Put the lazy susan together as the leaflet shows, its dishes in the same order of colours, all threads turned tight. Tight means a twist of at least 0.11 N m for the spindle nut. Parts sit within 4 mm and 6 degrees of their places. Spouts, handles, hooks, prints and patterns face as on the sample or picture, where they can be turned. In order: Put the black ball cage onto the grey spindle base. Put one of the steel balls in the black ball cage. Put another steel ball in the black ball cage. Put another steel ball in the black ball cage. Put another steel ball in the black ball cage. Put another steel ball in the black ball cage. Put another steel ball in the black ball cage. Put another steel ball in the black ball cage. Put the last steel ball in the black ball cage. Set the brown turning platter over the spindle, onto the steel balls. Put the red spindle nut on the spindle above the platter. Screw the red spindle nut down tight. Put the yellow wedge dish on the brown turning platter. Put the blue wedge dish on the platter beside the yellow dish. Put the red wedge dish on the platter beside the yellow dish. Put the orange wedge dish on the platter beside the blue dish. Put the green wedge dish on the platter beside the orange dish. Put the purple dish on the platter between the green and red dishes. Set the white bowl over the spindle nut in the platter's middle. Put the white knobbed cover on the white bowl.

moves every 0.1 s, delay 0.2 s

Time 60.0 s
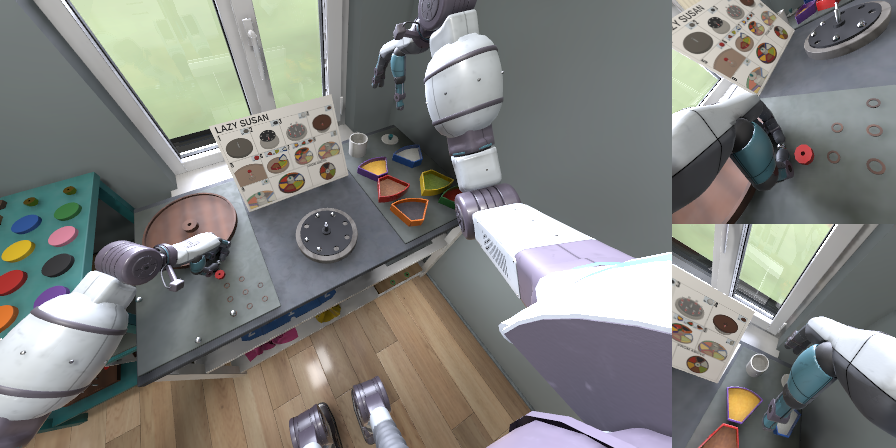C556 R538584429500600500462500593119t521486652i530630654m506630655e587602329 L407661323500600500461500408003t524460633i527427636m509445586e364609191 E478556

L527475509500492500500
L540476514500492500500
L549480517500492500500
L552484519500493500500
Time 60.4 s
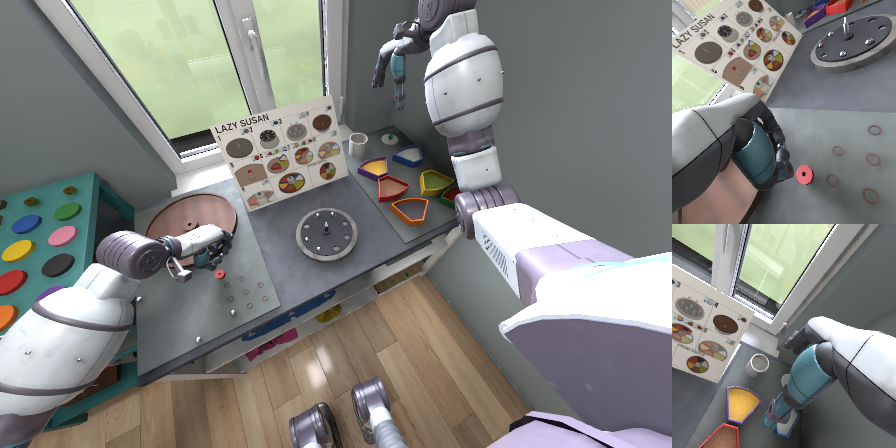C556 R538584429500600500462500593119t521486652i530630654m506630655e587602329 L414653326500600500469500405003t524460633i527427636m509445586e366611194 E478556

L553487519500495500500
L553489519500496500500
L554490518500496501500
L554491518500496501500
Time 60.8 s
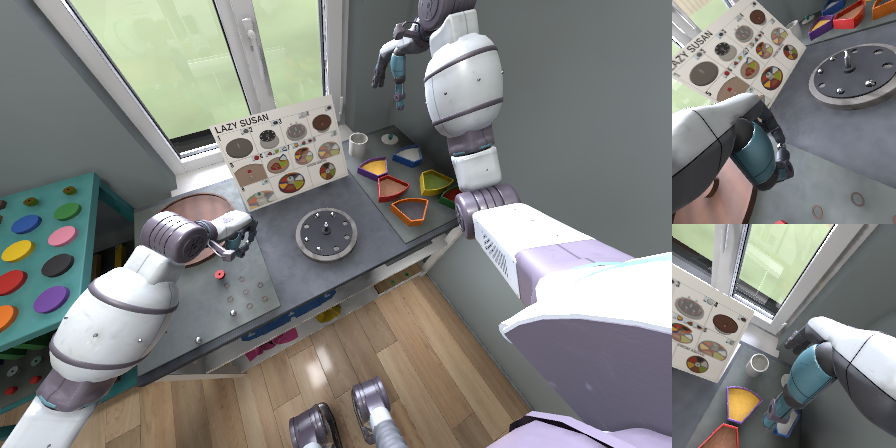C556 R538584429500600500462500593119t521486652i530630654m506630655e587602329 L435647333500600500477500403003t524460633i527427636m509445586e377621208 E478556

L554492518501496500500
L553493518501496500500t500497499i501503499
L553494518500496500500
L554494519500496500500
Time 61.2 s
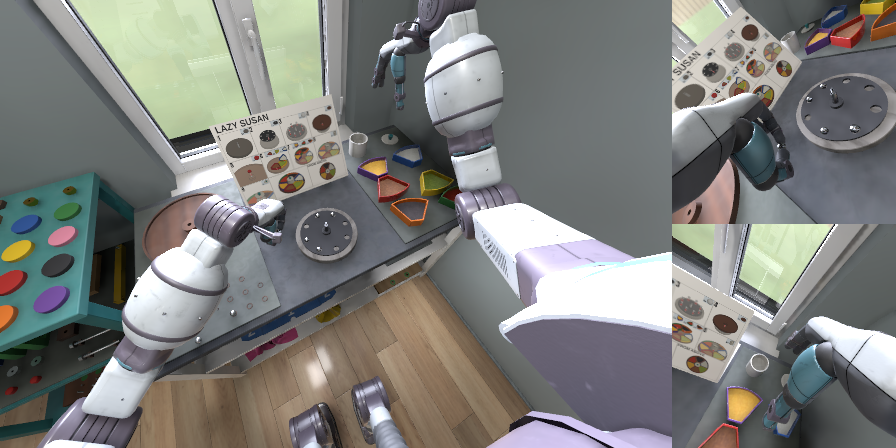C556 R538584429500600500462500593119t521486652i530630654m506630655e587602329 L457643341500600500483500401003t524460633i527427636m509445586e392630224 E478556

L554496519500495500500
L554498518501495500500e543506532
L554502518501494501500e543504529
L553507518501493501500
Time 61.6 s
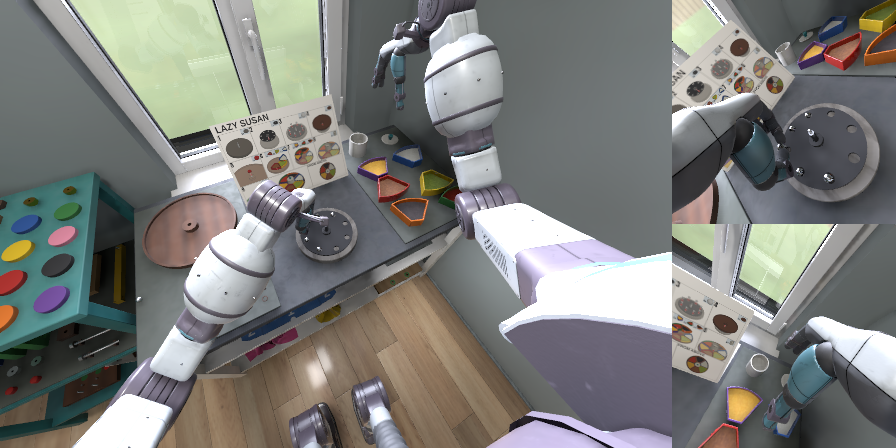C556 R538584429500600500462500593119t521486652i530630654m506630655e587602329 L480641349500600499490499400003t524459633i527427636m509445586e410635239 E478556

L551511517501493500500
L540518513500492500500
L528521509501492500500
L514519504501494500500
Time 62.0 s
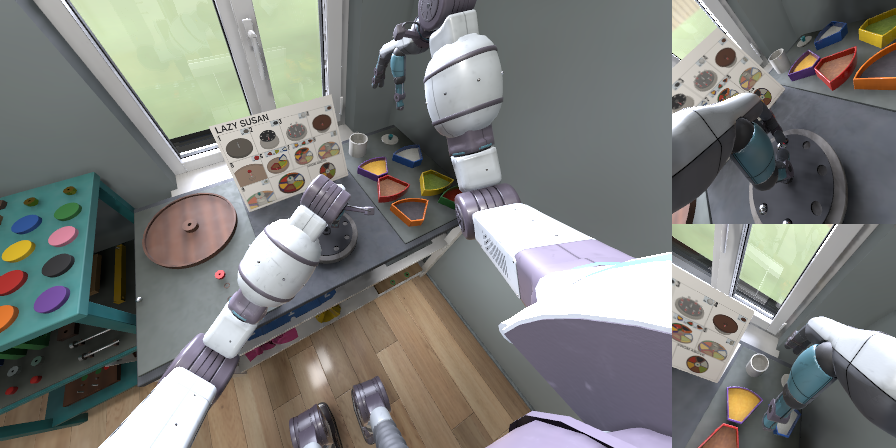C556 R538584429500600500462500593119t521486652i530630654m506630655e587602329 L501644356500600500500500400003t524459633i527427636m509445586e429637250 E478556

L505514501501497500500
L500508500
L500505500500499500500
hold
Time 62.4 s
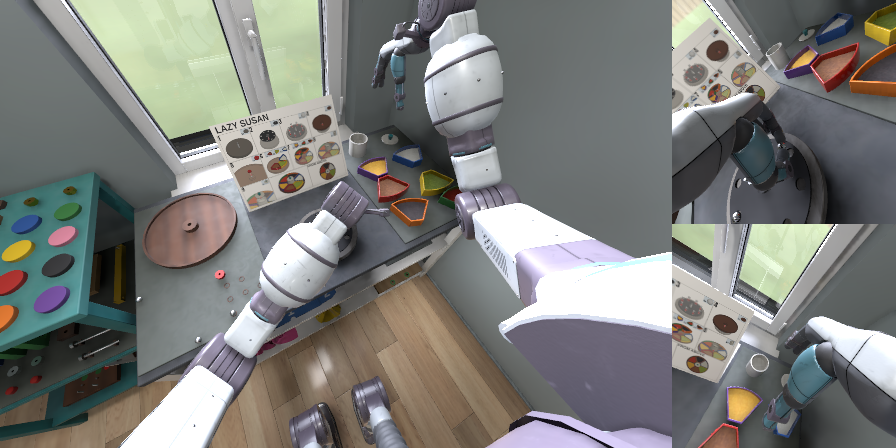C556 R538584429500600500462500593119t521486652i530630654m506630655e587603329 L507651358499600500508500400003t524459633i527427636m509445586e438638250 E478556

hold
hold
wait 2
L500503500
L499506501e496500499
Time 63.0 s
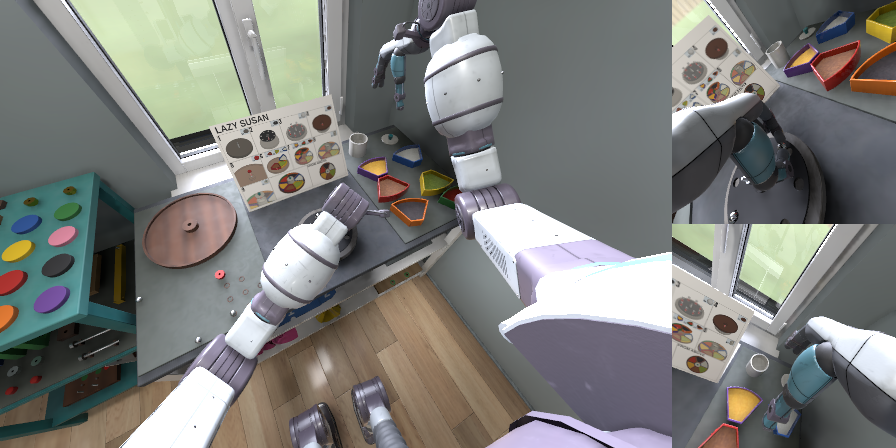C556 R538584429500600500462500593119t521486652i530630654m506630655e587603329 L507652358499600500509500400003t524459633i527427636m509445586e438639250 E478556

L499509500e495500498
L499508500t501499500i500502499
L500507500t500499500i500501500
L500504500t500501500i500499500
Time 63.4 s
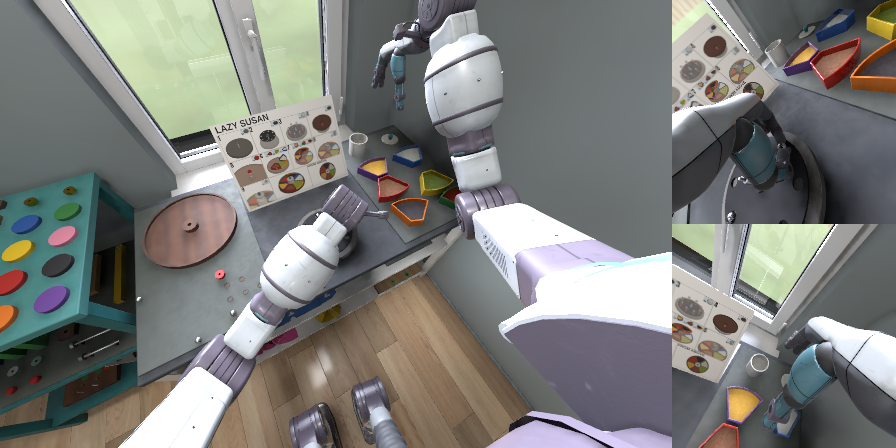C556 R538584429500600500462500593119t521486652i530630654m506630655e587603329 L506654358499600500508500400003t524459633i527427636m509445586e437639250 E478556

L500502500
Lt500501500i500499500
Lt500501500i500499500
Lt500503500i500497500
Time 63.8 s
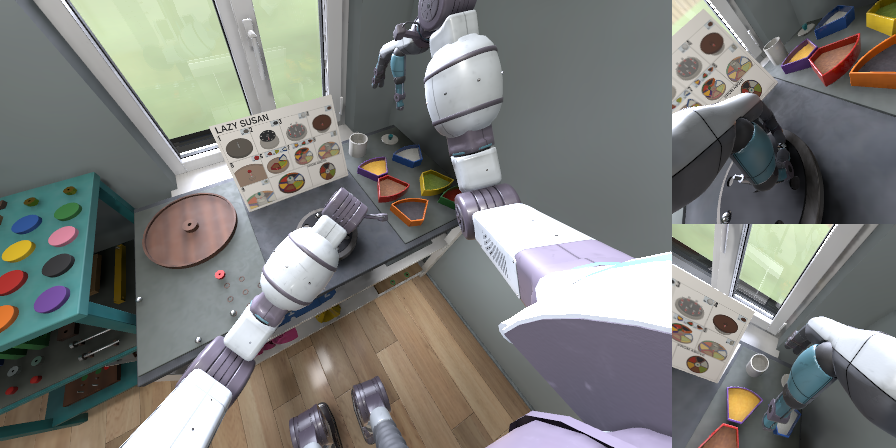C556 R538584429500600500462500593119t521486652i530630654m506630655e587603329 L506656358499600500508500400004t524460634i527426636m509445586e437639249 E478556

Lt500504500i499494500m500500502
Lt500503500m500500505
Lt500501500m500500506
L500497500
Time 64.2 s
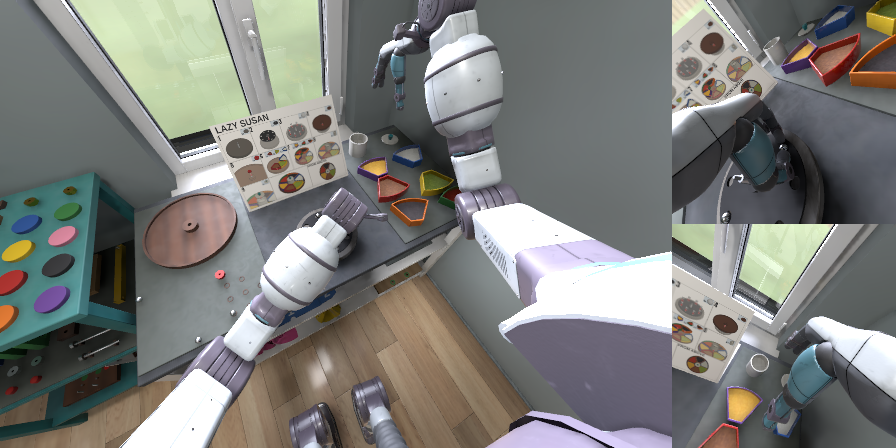C556 R538584429500600500462500593119t521486652i530630654m506630655e587603329 L506656358499600500508500400008t524463634i527423636m509445586e437639249 E478556

L500490500
L495481498500502500500m499500501
L486473494500505500500
L472473487500507499500
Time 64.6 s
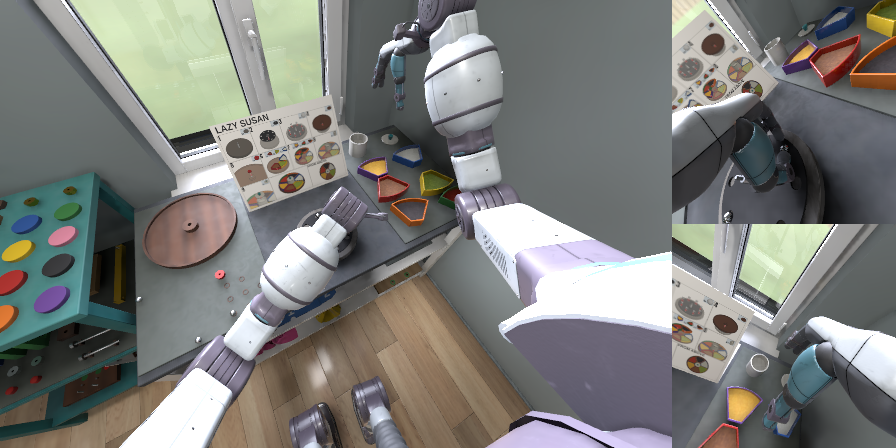C556 R538584429500600500462500593119t521486652i530630654m506630655e587603329 L506654358499600500509500400011t524464634i526420636m509445592e437639249 E478556

L459481480500507499500e460498484
L451491474500507500500m500500501e452498475
L449498472499507500500e450497468
L450501470499507499500e451496463
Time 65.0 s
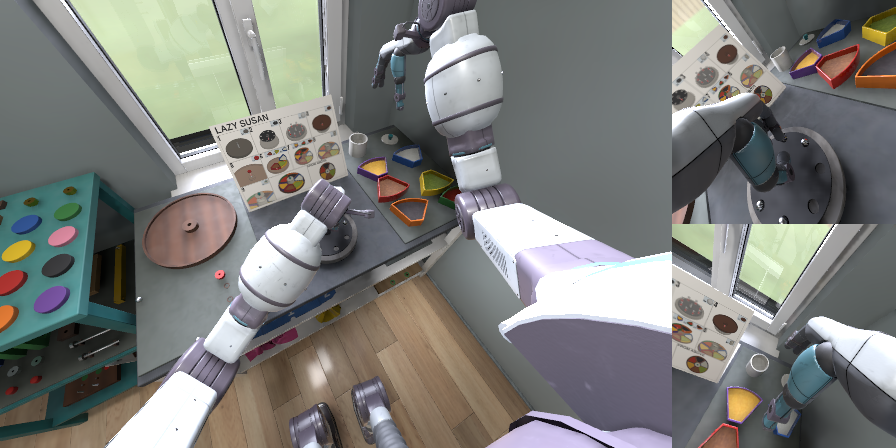C556 R538584429500600500462500593119t521486652i530630654m506630655e587603329 L496644353500600501500501400011t524464634i526420636m508445592e427638247 E478556

L451501467499507500500
L453502464499507500500
L455501462499507500500
L456502460499506499500
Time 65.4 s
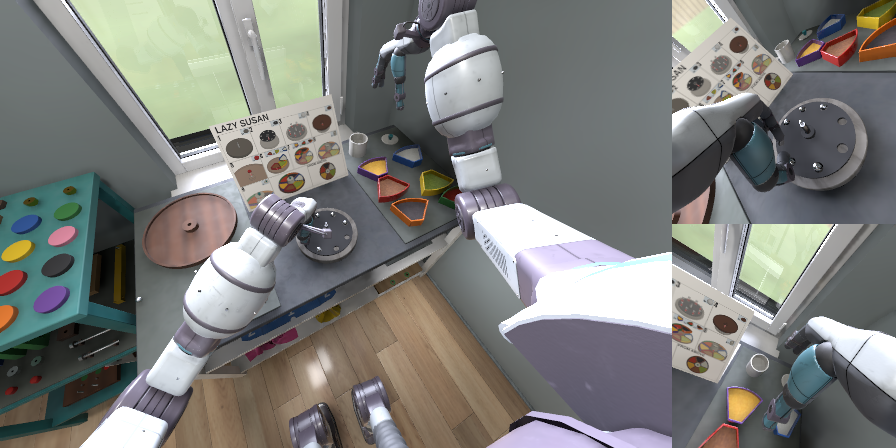C556 R538584429500600500462500593119t521486652i530630654m506630655e587603329 L475644340500600501490501401011t524464634i526420636m508445593e407636232 E478556

L458501459499506499500
L459502458499505500500e456475448
L460502458500505500500
L460502457499505500500
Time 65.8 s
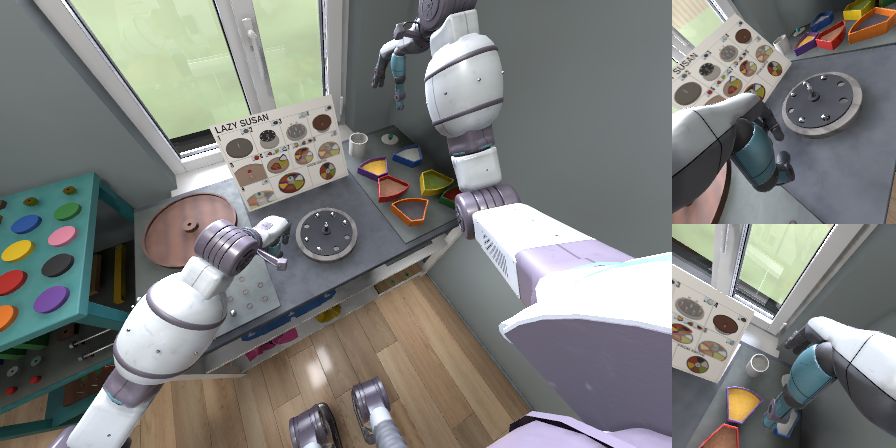C556 R538584429500600500462500593119t521486652i530630654m506630655e587603329 L457644324500600501480501402011t524464634i526420636m508445593e388630211 E478556

L461502456499504500500
L461504456499504500500
L461507456500505499500
L464509460500506499500
